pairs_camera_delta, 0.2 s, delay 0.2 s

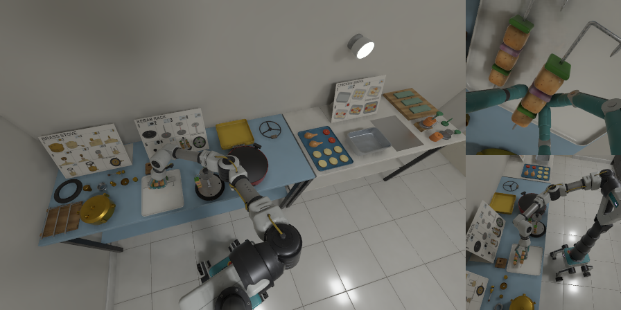R -463 192 1138, -35 58 73, 26 81 -52, 17, tips 0 -27 200, 5 6 197, -8 6 197. Base. Camera 1131, 0 -53 -85

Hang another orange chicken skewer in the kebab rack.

position x=+5 y=+1 z=-5 rotation rx=+0.1 ry=+2.3 rz=+1.2 grip=-15 thumb thumb_x=+0 thumb_y=+21 thumb_z=-6 index index_x=+0 index_y=-16 index_z=-4 middle middle_x=-1 middle_y=-12 middle_z=-2 | base forward=+0 left=+0 turn_left=+0.0
